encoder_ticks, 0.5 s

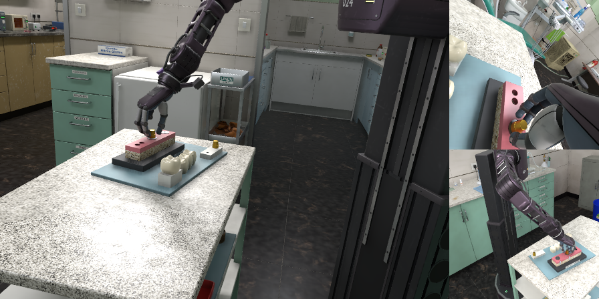R joints 78 66 -131 96 11 -13 80, 436 -315 77, -2 -1 -100, 94 33 -2, 19, tips 12 23 105, 20 55 105, 5 55 105, -9 34 54, -18 33 49. Torso joints 862. Base. Camera 576 609 360, -32 -89 -32, -95 31 8
2932,2794,563,3137,2172,1898,2953,19,12,23,105,20,55,105,5,55,105,-9,34,54,-18,33,49,862,0,0,2048

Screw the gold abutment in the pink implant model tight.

2917,2669,577,2798,1813,2560,2780,19,12,23,105,20,55,105,5,55,105,-9,34,55,-18,33,50,863,0,0,2048
